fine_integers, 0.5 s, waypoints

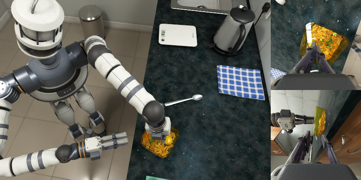R 470 81 957, 37 93 -7, 12 -12 -99, 35. L 555 218 977, 18 17 -97, -68 -69 -25, 0. Camera 693 -20 1766, -42 30 -86, 58 81 0
47023,8067,95674,-16460,1841,-4025,3512,55542,21752,97697,-26870,11122,-1415,0

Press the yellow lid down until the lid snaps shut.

47574,8679,94982,-15349,3638,-3606,3513,55580,21797,97383,-26872,11137,-1361,0
